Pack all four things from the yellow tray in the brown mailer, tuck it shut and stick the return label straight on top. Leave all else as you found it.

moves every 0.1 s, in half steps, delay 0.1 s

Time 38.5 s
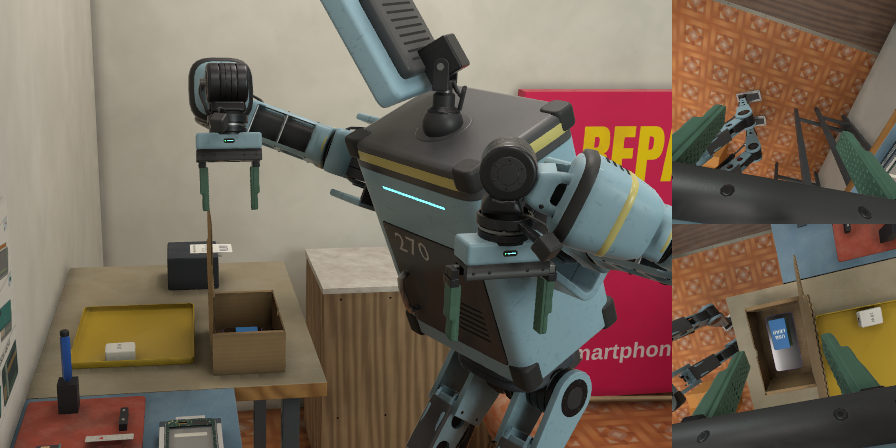C516 R454604625505596474402500480072e443575713 L554613519500600501403500476110e625589513

R397524488510500504500
R406548490512500504500
R414564491512500504500
R422580491510500504500e491522474
R430588493510500504500e491526472
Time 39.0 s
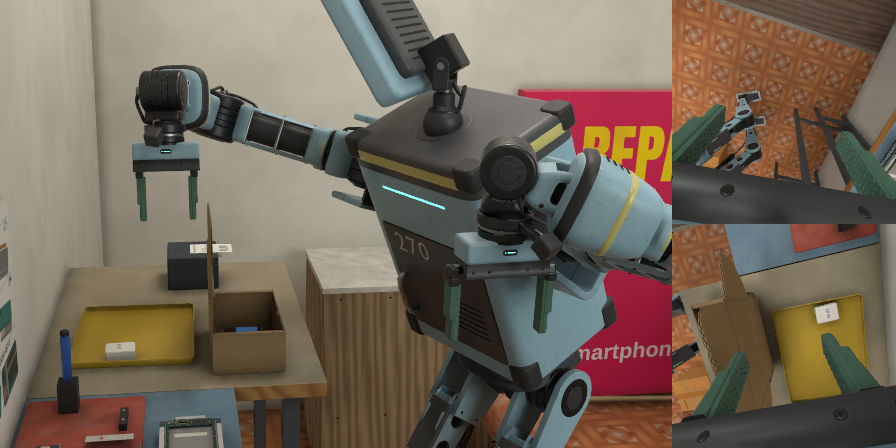C516 R429611622504599485402501480072e440578704 L554613519500600500403500476110e625588513

R440594494510498504500e491534474
R450600496512500504500
R458600498510500506500
R466606499510500504500
R472606499508498504500
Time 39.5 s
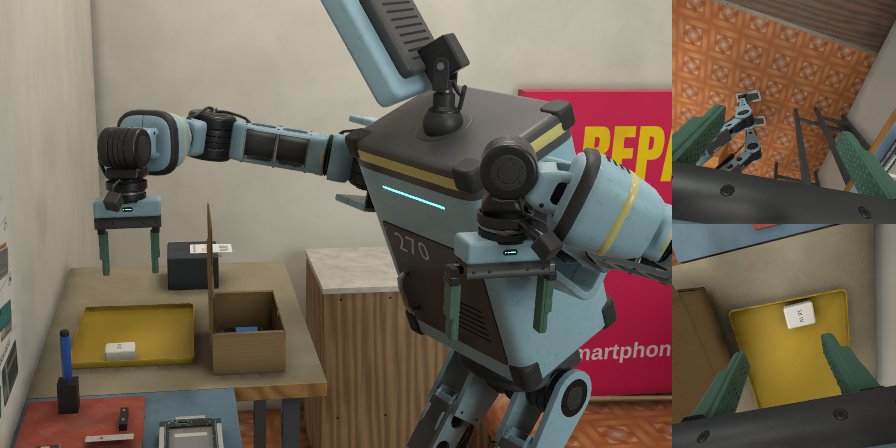C516 R413636621502600495402501479072e438587697 L554613519500600500403500476110e625588513

R478602499506498502500e497538480
R486586499e499530486
R492562498500500502500
R498534500
hold
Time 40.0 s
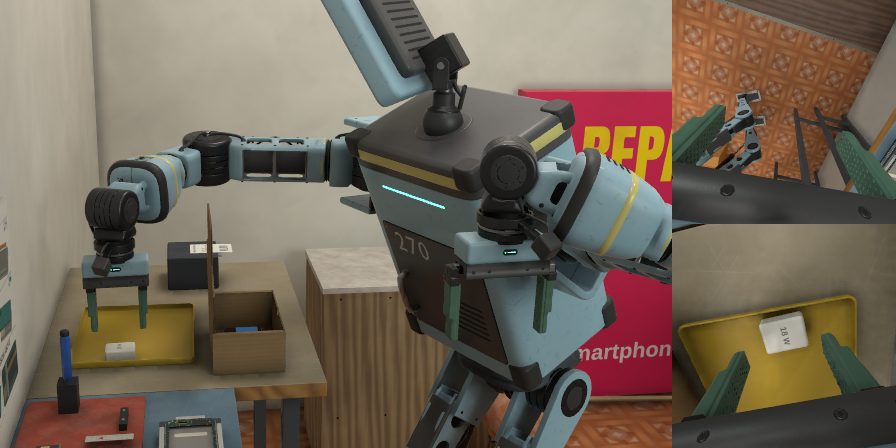C516 R408660620501600500402501478072e437596692 L554613519500600500403500476110e625588514

hold
hold
R500520498502502500500
R500538498
R500544498
